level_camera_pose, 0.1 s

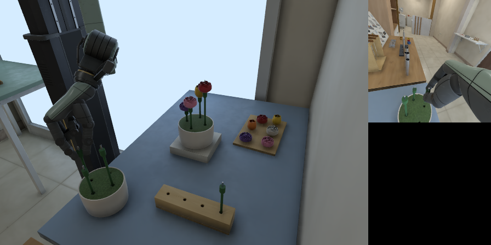R -274 351 448, 18 92 -34, -88 -1 -48, 1, tips 19 41 149, 22 68 151, 8 54 76, -13 51 67. Camera 525, -3 53 85, 100 5 0
R432588362518592466412499452001t500500500i500500500m500500500r500500500

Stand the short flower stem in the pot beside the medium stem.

R431588362517592465412498453000t501513496i502487496r500499500
